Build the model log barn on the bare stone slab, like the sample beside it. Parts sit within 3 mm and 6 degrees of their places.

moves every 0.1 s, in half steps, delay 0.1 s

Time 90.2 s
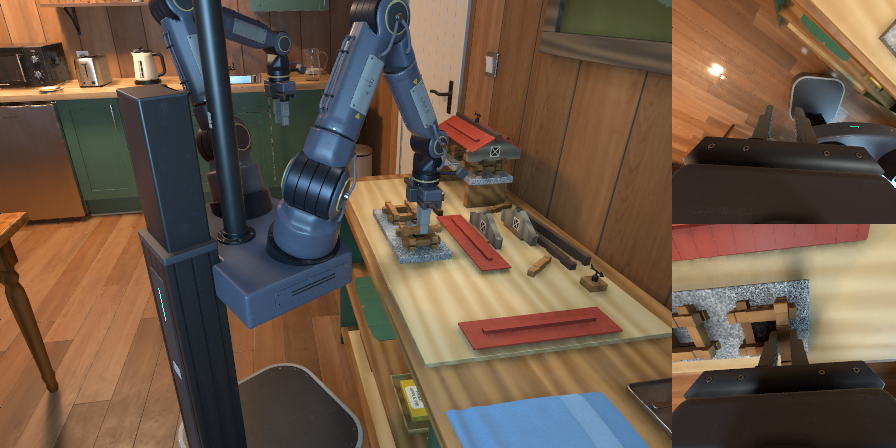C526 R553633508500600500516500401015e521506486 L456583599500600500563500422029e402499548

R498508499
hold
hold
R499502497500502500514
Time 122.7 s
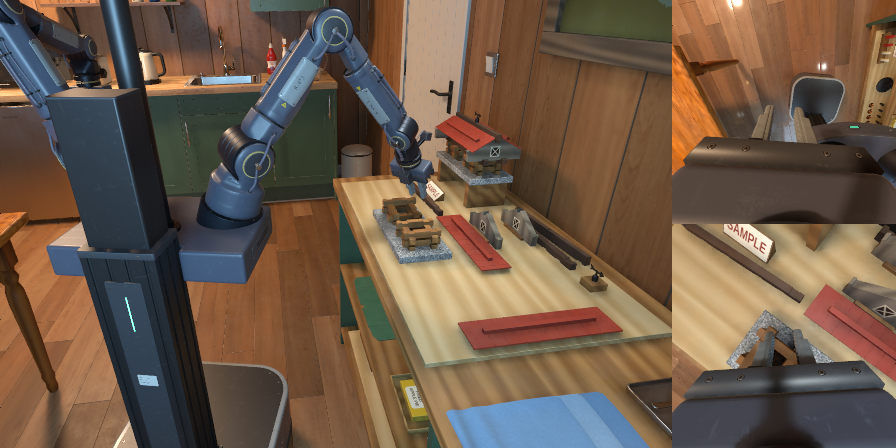C526 R559627556531589533573500431028e494512526 L320583585500600500600500490029e318499511

R517498492498540503500
R517498492498540503500
R516498494498538503500
R516500494498538503500
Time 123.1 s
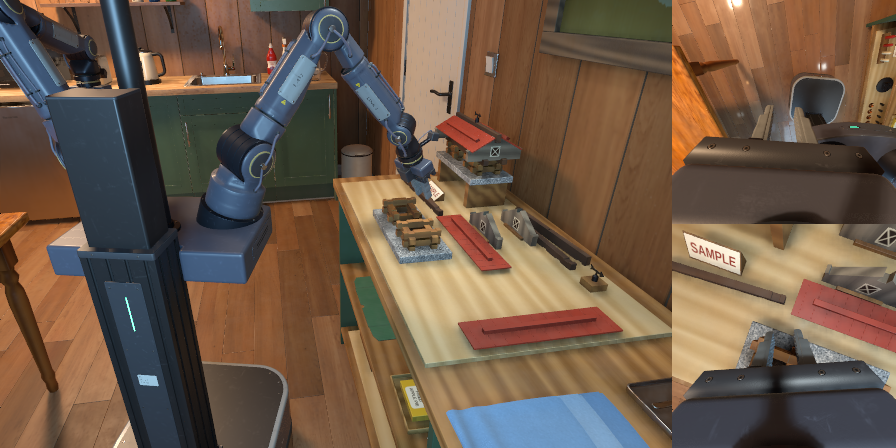C526 R563627555537590522551500414028e491514536 L320583585500600500600500490029e318499511

R517498492498540503500
R516498494499540504500
R516498494499540504500e482530570
R514500493499538504500
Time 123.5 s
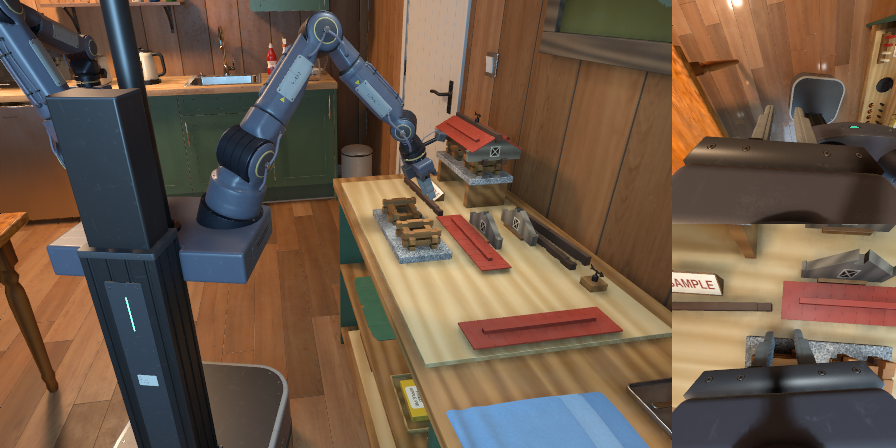C526 R567627554539592510524500403028e488519549 L319583585500600500600500490029e318499511

R513500495499538504500
R514498493499540504500
R514498493501538503500
R514498493501538503500
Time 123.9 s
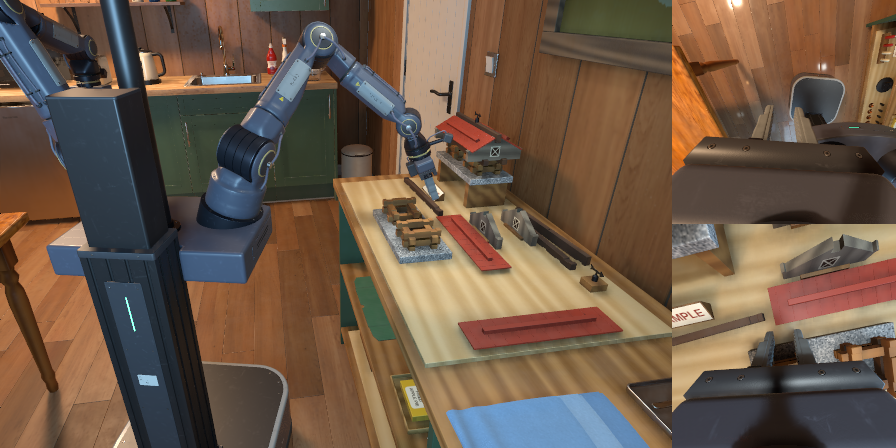C526 R570627553537593498496500400028e486526560 L319583585500600500600500490029e318498511

R514500493501540503500
R513500495502540504500
R513500495502538504500
R514498493502538504500
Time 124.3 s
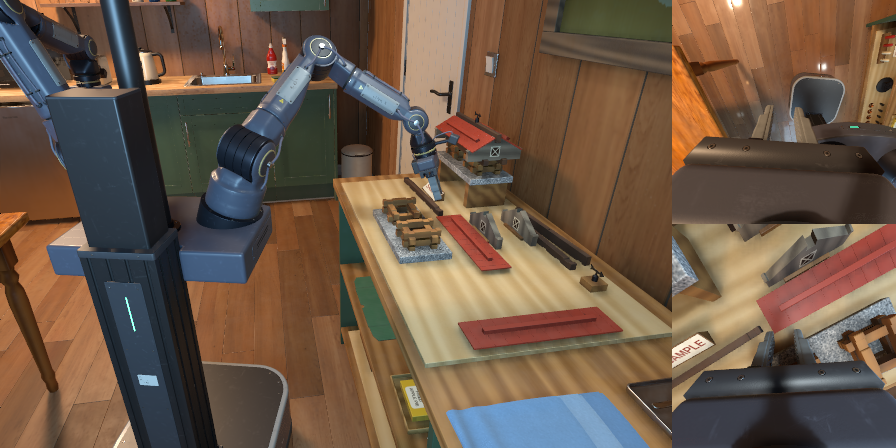C526 R573627552532594489468500405028e486535567 L319583585500600500600500490029e318498511

R513498495502538504500
R512498493502538504500
R513498495502540504500e517544514
R512498496502538504500
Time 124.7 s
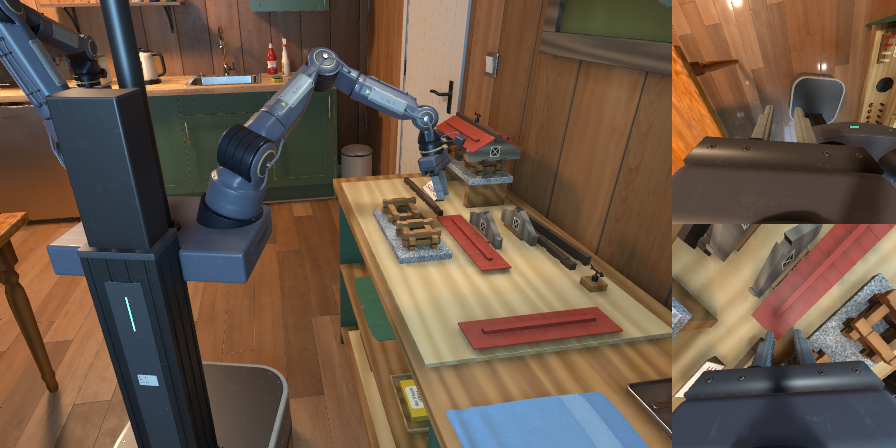C526 R576627551525595482443500418028e489543570 L320583585500600500600500490029e318499510

R512500496503538502500
R512500496503538502500
R512500496503536502500
R512500496503536502500
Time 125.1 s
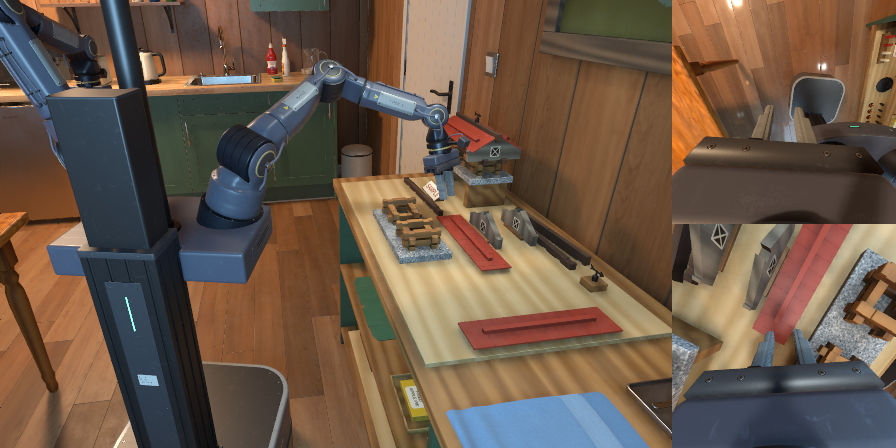C526 R579627551517596478422500437028e494549570 L320583585500600500600500490029e318499510

R511500495503536502500
R509502497503534502500
R511504498504534501500
R511506498504530501500
